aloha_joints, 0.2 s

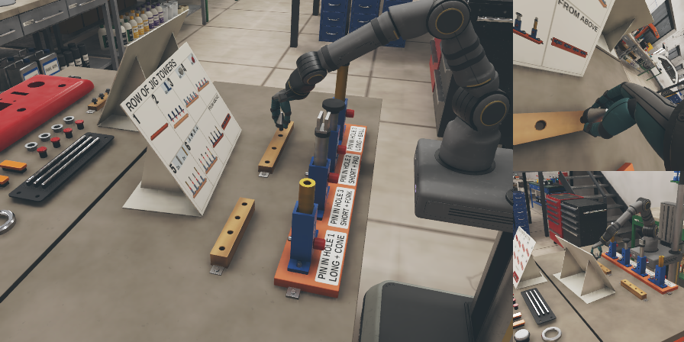R joints -26 25 -18 99 -36 40 79, 556 18 948, 0 0 -100, 72 -69 0, 25, tips 12 18 104, 18 56 105, 3 55 105. Torso joints 531. Base. Camera 308 1136 1521, 23 -81 -54, -96 -27 0
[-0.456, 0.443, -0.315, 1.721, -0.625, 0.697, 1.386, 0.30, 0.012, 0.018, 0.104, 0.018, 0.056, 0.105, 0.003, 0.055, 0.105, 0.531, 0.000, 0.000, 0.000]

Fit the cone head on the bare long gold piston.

[-0.532, 0.343, -0.271, 1.745, -0.637, 0.763, 1.349, 0.12, 0.014, 0.039, 0.099, 0.017, 0.041, 0.101, 0.004, 0.047, 0.102, 0.531, 0.000, 0.000, 0.000]
